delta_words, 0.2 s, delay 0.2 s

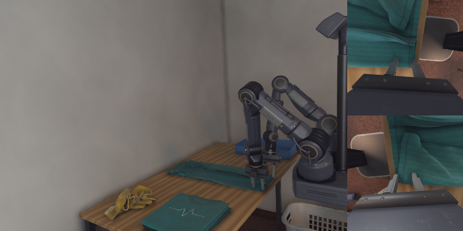R 516 623 1528, -10 99 -13, -80 0 60, 37. L 404 623 1375, 11 98 14, 80 0 -60, 37. Base. Camera 1404, -1 15 99, 100 8 0

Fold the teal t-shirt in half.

R left 1 down 5 near 1 L right 1 down 5 away 1
